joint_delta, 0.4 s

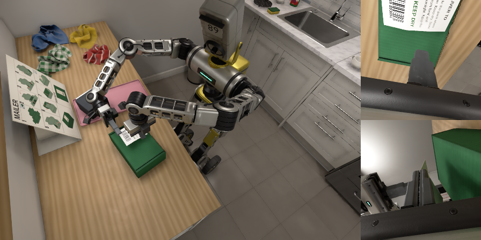R joints 101 28 -133 60 -148 -65 155, 575 -58 141, 3 99 -15, 0 -15 -99, 0. L joints 115 9 -108 65 -62 89 -39, 512 35 168, 0 1 -100, -100 2 0, 0. Torso joints 357. Base. Camera 700 410 864, -43 -39 -81, -75 66 7

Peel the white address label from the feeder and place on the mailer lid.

R477483504477504498492500 L491486499510496485521500 B500500500
